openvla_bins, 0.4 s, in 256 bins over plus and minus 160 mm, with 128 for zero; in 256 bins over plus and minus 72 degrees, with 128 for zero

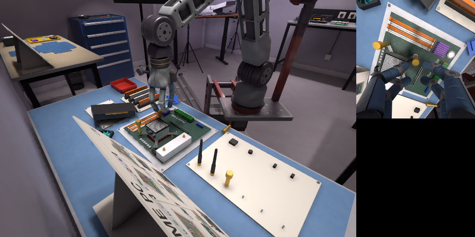R -55 -45 643, 1 81 58, 35 -55 76, 25, tips 18 -20 147, 18 21 146, -18 18 145, -18 -18 145. Base. Camera 439, -1 -81 -59

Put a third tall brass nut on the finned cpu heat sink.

137 116 104 128 127 127 56 129 127 128 128 128 128 128 129 129 128 127 128 128 128 128
